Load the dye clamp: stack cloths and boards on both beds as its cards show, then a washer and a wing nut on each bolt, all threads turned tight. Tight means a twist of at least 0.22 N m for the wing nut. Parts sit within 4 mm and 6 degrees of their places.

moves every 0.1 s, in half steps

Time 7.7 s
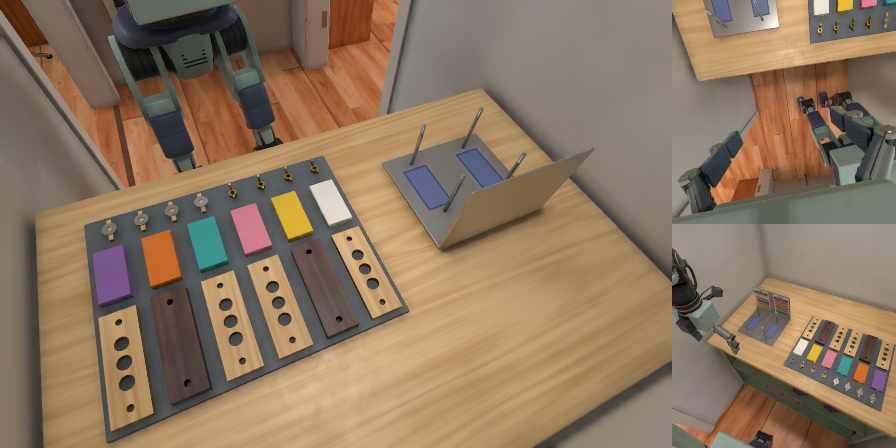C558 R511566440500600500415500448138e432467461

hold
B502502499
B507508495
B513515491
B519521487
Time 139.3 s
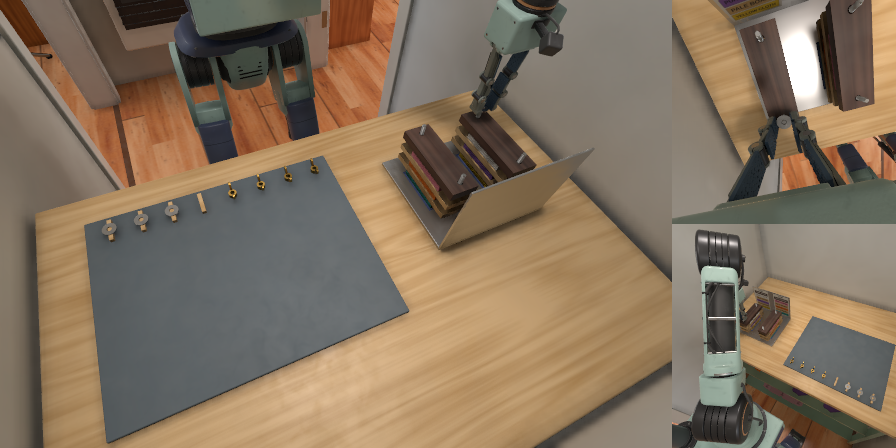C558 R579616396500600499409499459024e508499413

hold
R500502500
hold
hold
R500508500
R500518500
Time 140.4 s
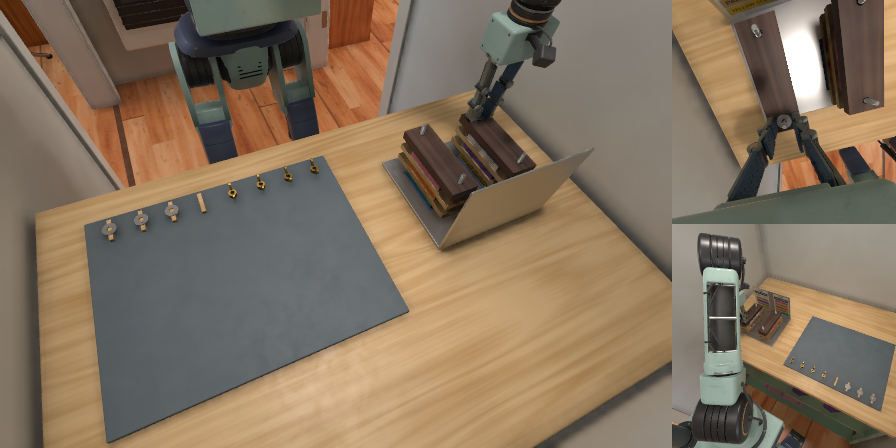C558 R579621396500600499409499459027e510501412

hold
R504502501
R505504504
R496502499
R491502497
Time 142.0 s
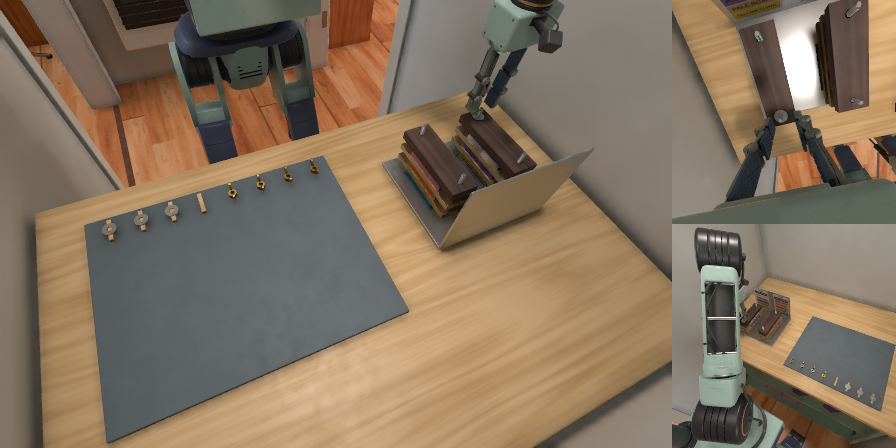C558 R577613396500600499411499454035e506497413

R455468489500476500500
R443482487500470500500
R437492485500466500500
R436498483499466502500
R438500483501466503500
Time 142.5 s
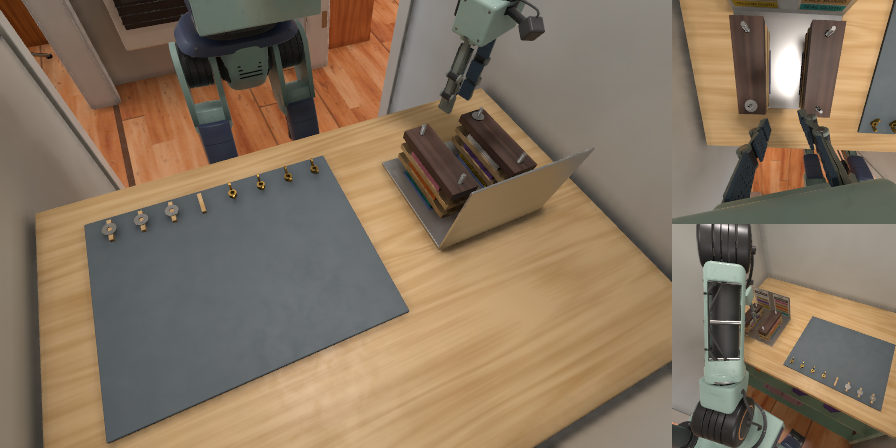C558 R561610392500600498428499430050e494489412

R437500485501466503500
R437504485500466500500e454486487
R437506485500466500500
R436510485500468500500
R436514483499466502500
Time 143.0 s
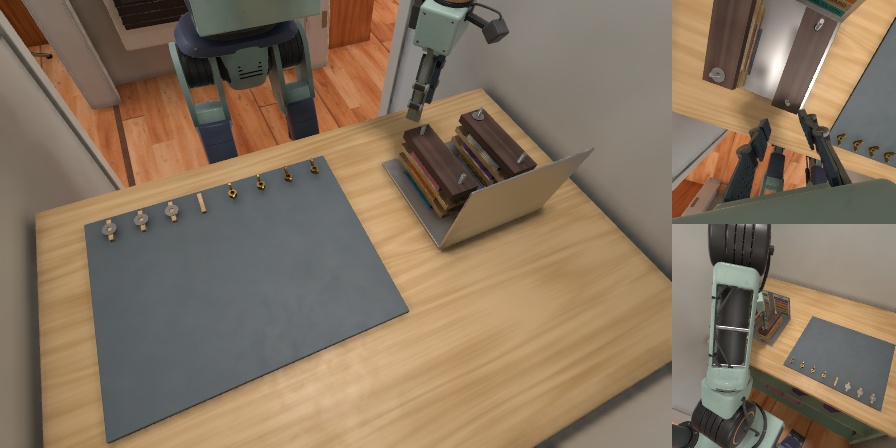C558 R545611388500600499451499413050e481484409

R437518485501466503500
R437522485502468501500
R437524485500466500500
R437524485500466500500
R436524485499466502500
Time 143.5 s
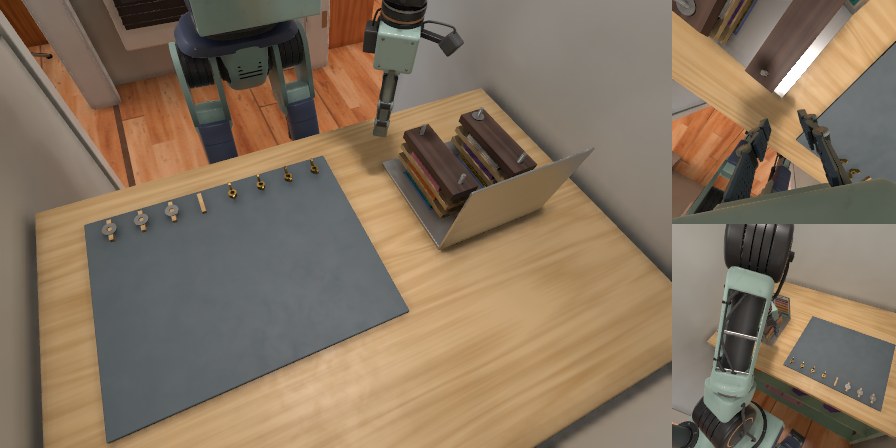C558 R525618384500600499486499401050e472483406

R436524483499466502500
R438524483500468500500
R437524485500468500500
R437524485500466500500
R437526485499466502500
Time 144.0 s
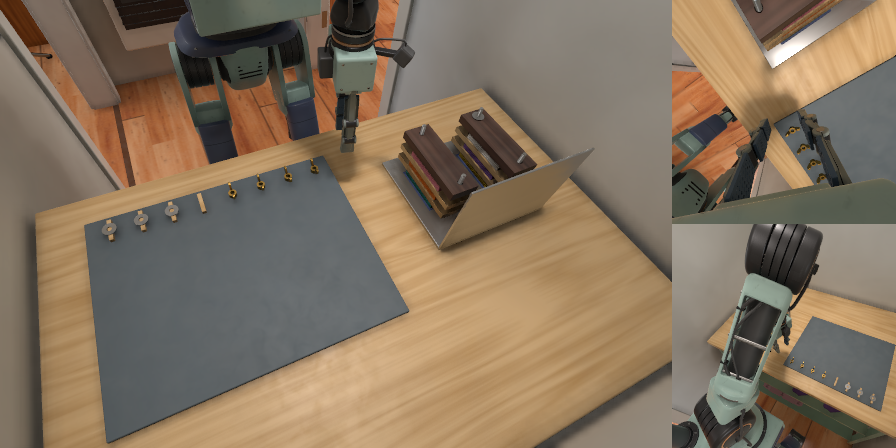C558 R508625379500600499518499402050e462484402

R437528485499466502500
R442530485500468500500
R453530488500476500500e474516478
R471528492500484500500e486516480
R486516497499492502500e497508491
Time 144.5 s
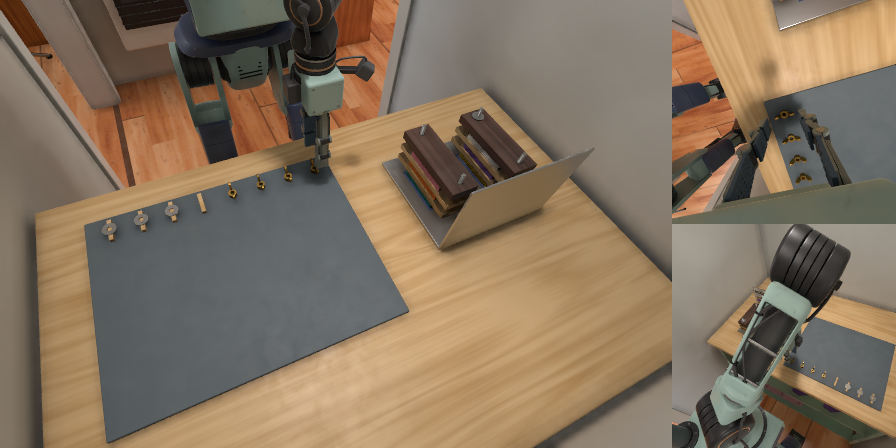C558 R496632377500600500540500408050e454488396

hold
hold
R500500500
R500502500
R500512500
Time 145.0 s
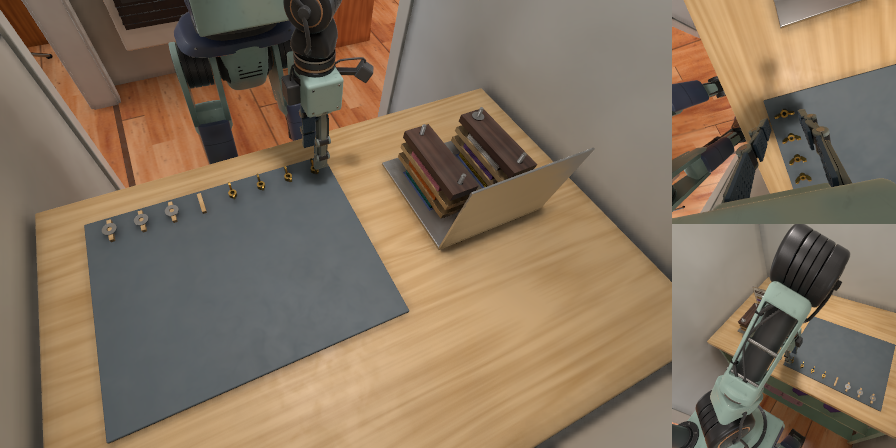C558 R495633377499600499541500409050e455488396

R500524500500502500500
R501534498
R500538500
R500532500
R500522500
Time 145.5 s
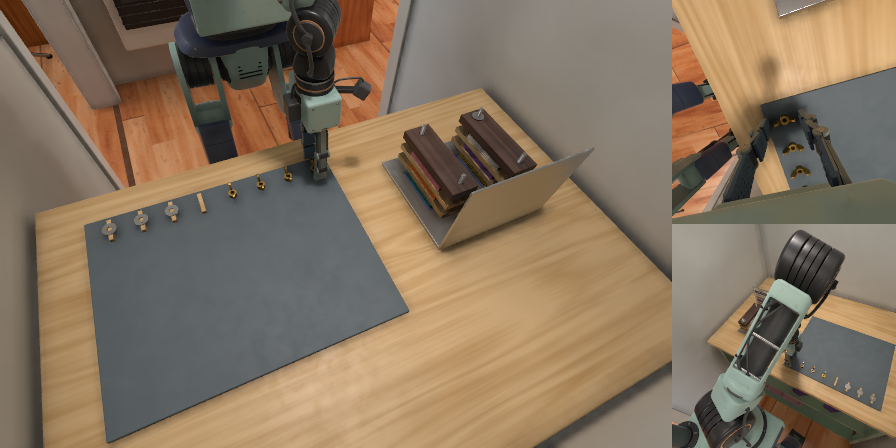C558 R495641376499600500540500408050e460493391

R498510499
R500504500
R500500500
hold
R500500500500500500476
R500500500
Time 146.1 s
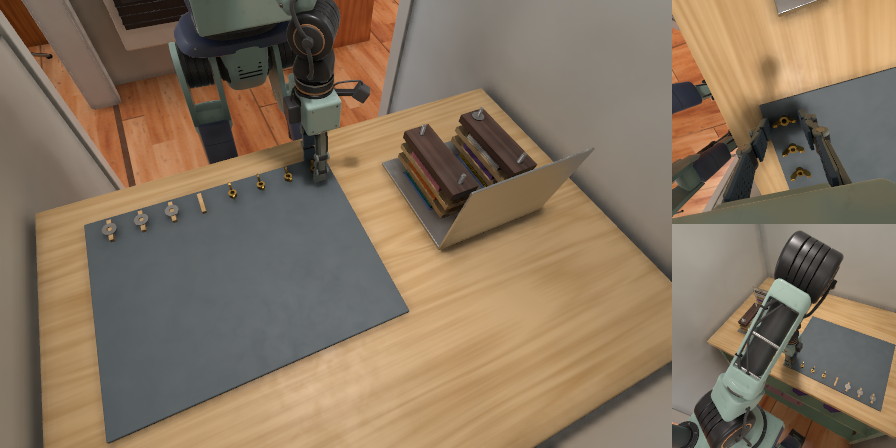C558 R495643376499600499540500408048e461494391

hold
hold
hold
hold
R500496500
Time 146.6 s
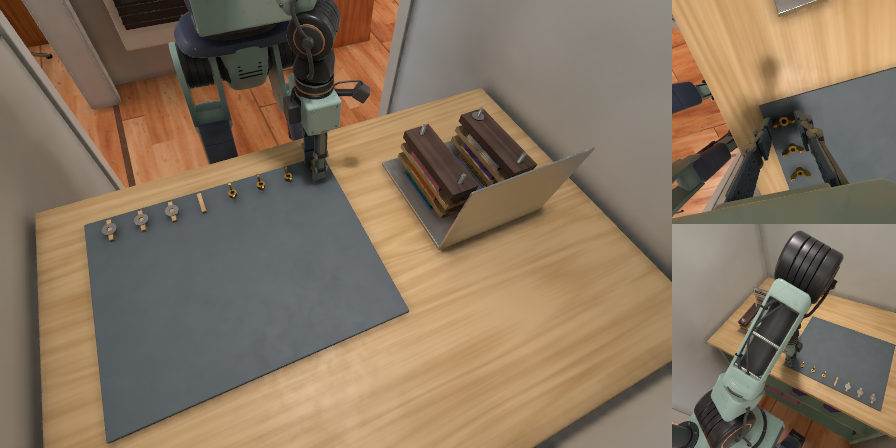C558 R495643376499600499540500408038e461494391

R500482500
R502462501
R509436503500498500500
R523420506500496500500
R545422511500490500500
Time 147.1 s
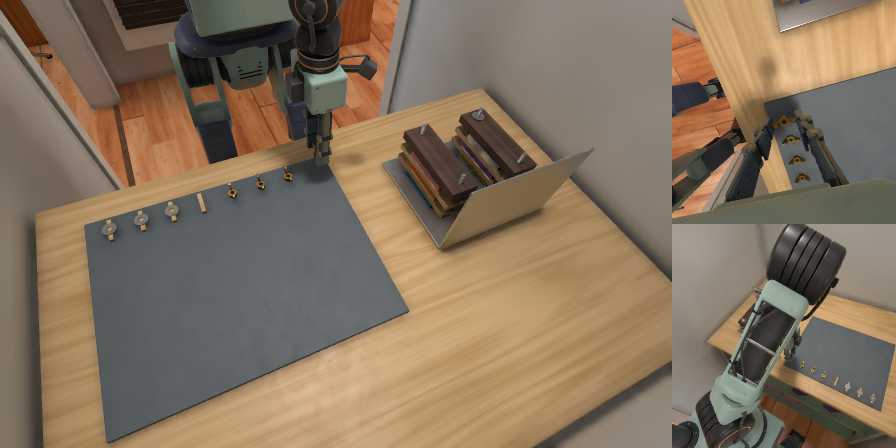C558 R497632377499600499541499409038e455486398

R566432516502486501500
R582442519502482501500
R587452523500480500500
R589456524501480498500e528502499
R594454523501480498500e527506494
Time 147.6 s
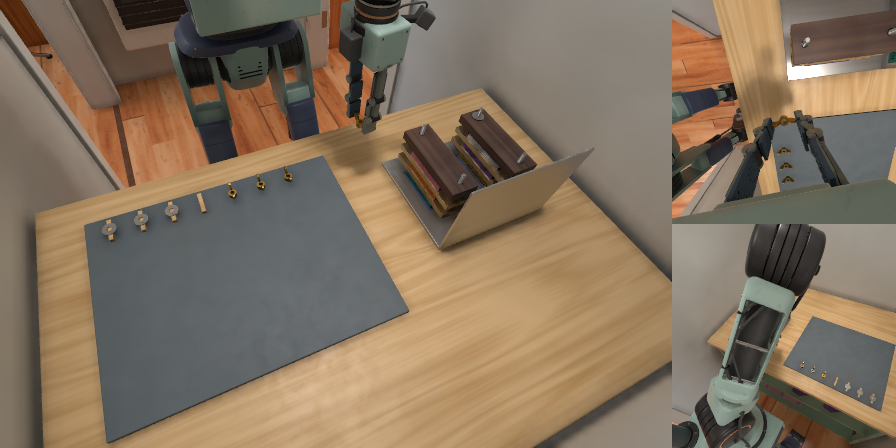C558 R517615382499600499554499416038e460483403

R592458521501480498500
R592462523500480500500
R595468524500480500500
R597480524500478500500
R600490523501478498500
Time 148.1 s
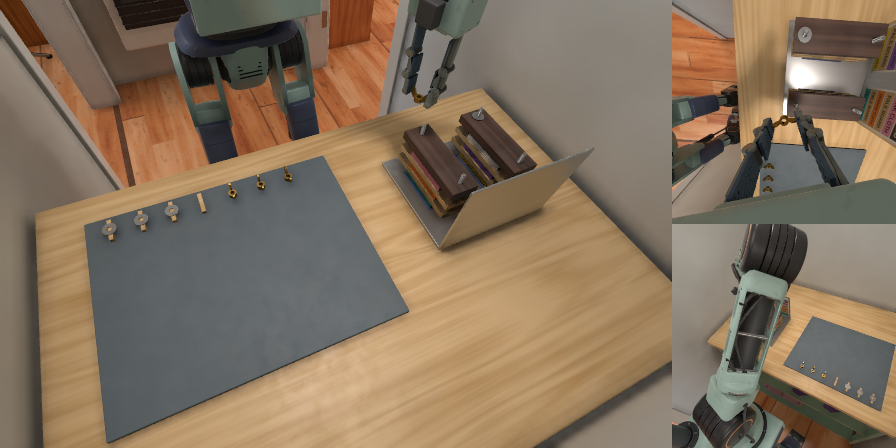C558 R546604388499600499571500430038e473488400

R600496523501478498500
R599500525499478497500
R597504524499478497500e571546490
R590516522499480497500e568552491
R576530519501484498500
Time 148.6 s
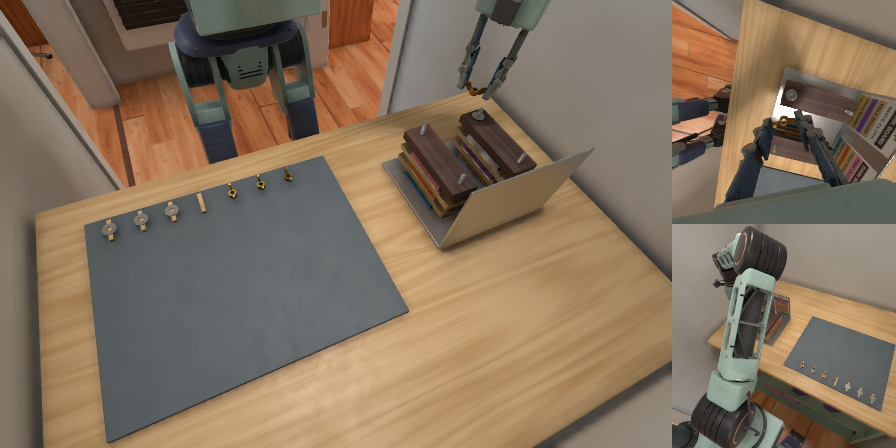C558 R573605395499600499584500446038e493500397

R547536512499490497500
R520534505499496497500
R504520499
R500508500
hold
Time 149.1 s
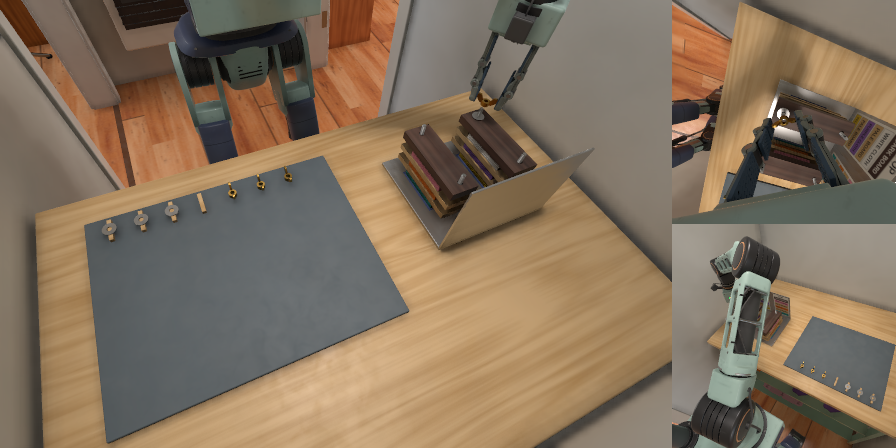C558 R579612396500600499587499450038e499506397

hold
hold
hold
R500502500
R498506499
R498508499
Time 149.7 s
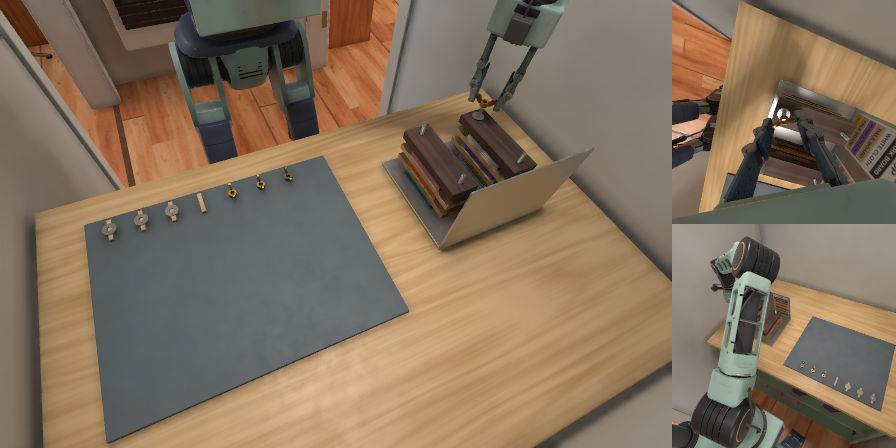C558 R579613396500600499587499450038e499506397

R500510500
R500512500
R500512500
R500508500
hold
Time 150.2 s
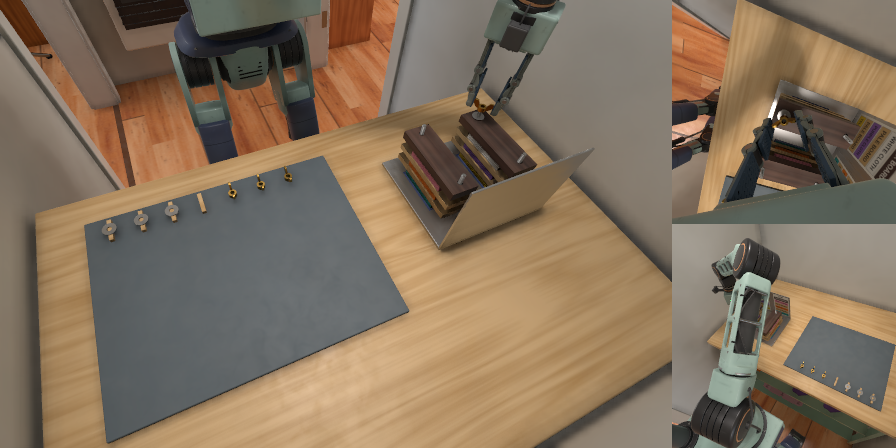C558 R579615396500600499587499450038e500508396

hold
hold
R500508500
R500516500
R500516500
R500512500500506500500
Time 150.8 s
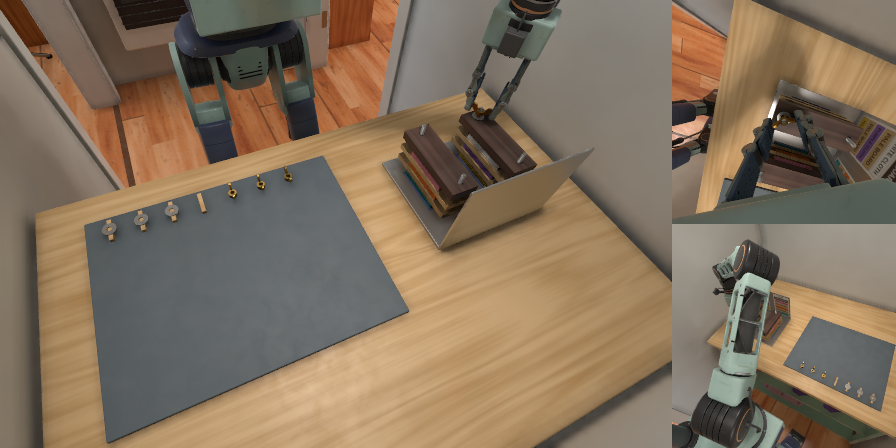C558 R579618397500600499586499449038e501509396

R500506500500544500500
R498504499500584500500
R498504499500602500500e509484522
R498504499502606501500
R498504499502608501500
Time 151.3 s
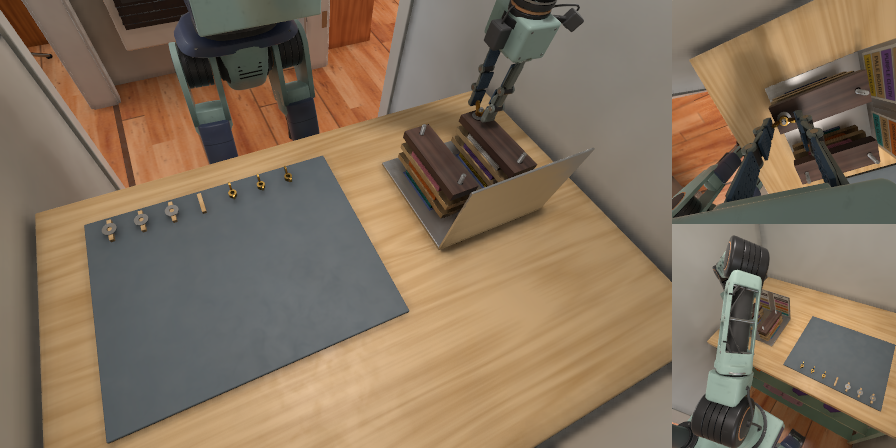C558 R579618396500600499522499403038e503505401

R498504499500606500500
R498504499500606500500
R498502499502598501500
R498498499502560501500
R498494499502524501500
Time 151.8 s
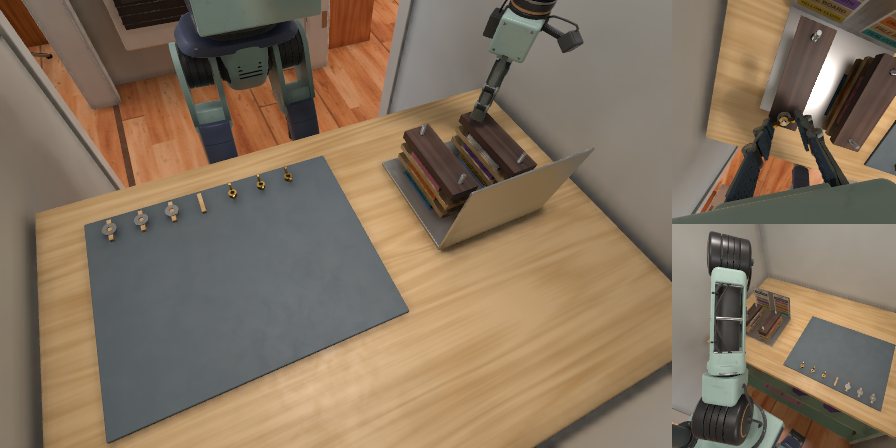C558 R579618396500600499448499414038e506501409

hold
R498492499500500500500
hold
hold
R498496499500500500510
R500498500
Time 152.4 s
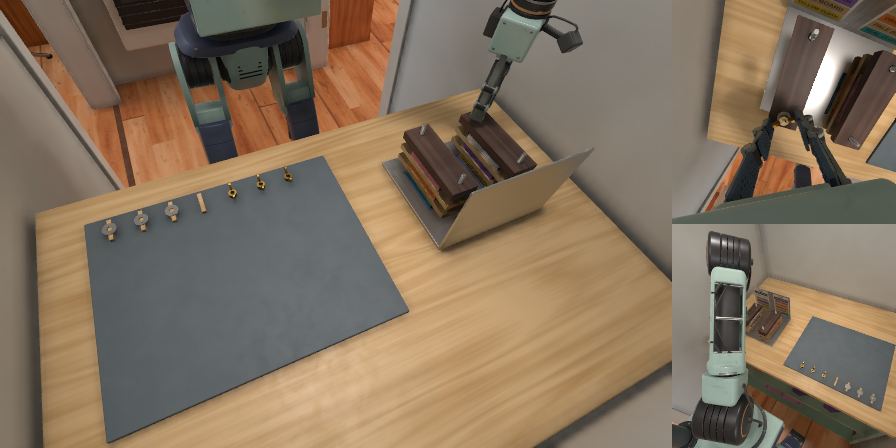C558 R579618396500600499447499415044e506501409

R508498494
R521498488
R524498485
R522498486
R513500492
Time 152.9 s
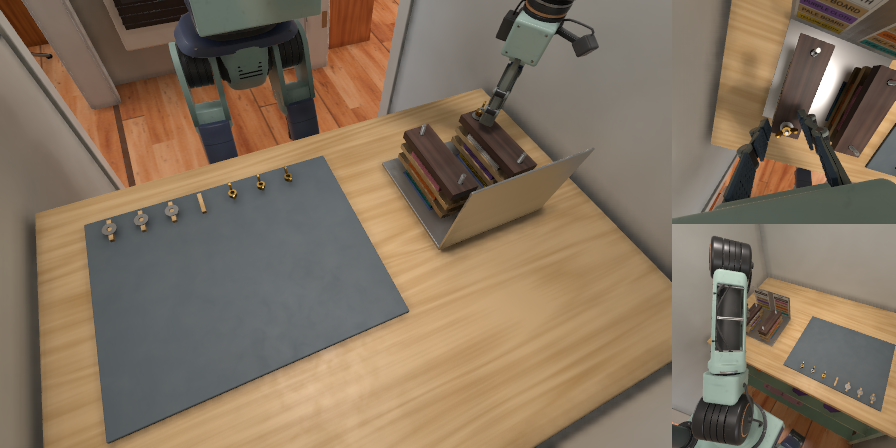C558 R583617394500600499447499415049e509504408

hold
hold
R500500500500500500460
R500500500500500500460
R500500500500500500460
